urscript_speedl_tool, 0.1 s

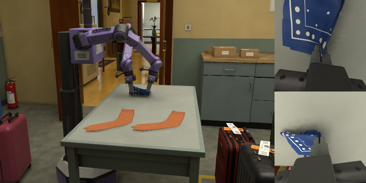R 78 480 1858, -23 95 18, -16 15 -98, 2. L -40 497 1899, 18 98 11, -16 14 -98, 6. Base. Camera 682, 0 26 97, 100 0 0

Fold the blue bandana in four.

speedl(in_tool([0.023, 0.078, 0.048, 0.15, 0.03, -0.06]), a=5) # right
rq_move(255) # right
speedl(in_tool([-0.010, 0.041, 0.024, 0.22, 0.07, 0.02]), a=5) # left
rq_move(250) # left
set_base([0.000, 0.000, 0.00])
